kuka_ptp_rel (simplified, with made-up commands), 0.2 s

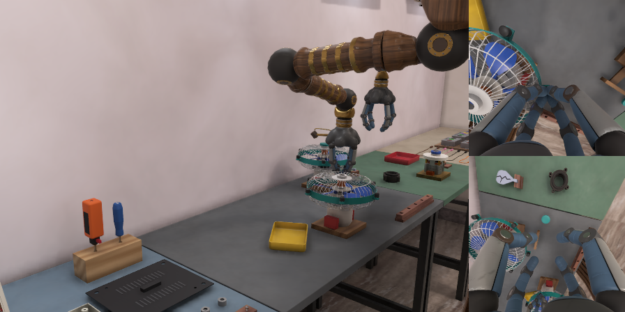R joints 80 92 -101 108 88 -79 -119, 580 -522 298, 1 0 -100, -84 54 -1, 60, tips 0 -40 179, 40 0 179, 0 40 179, -40 0 179. L joints 10 84 -110 102 79 -73 -100, 530 -118 177, 0 1 -100, 97 -26 0, 3, tips 0 11 179, 10 -1 178, -2 -12 179, -12 0 179. Torso joints 478. Base. Camera -298 1415 653, 65 -72 -24, -74 -67 0

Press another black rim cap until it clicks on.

R: PTP_REL {A1 0.04, A2 0.01, A3 0.00, A4 0.06, A5 -0.01, A6 0.01, A7 0.02}
R: GRIP(60.6)
L: PTP_REL {A1 -0.01, A2 0.15, A3 0.18, A4 0.10, A5 0.16, A6 -0.16, A7 0.03}
L: GRIP(0.0)
L: SET_thumb({thumb_x 0.0, thumb_y -2.9, thumb_z -1.7})
L: SET_index({index_x -4.1, index_y 1.7, index_z -2.6})
L: SET_middle({middle_x 3.8, middle_y 5.2, middle_z -3.6})
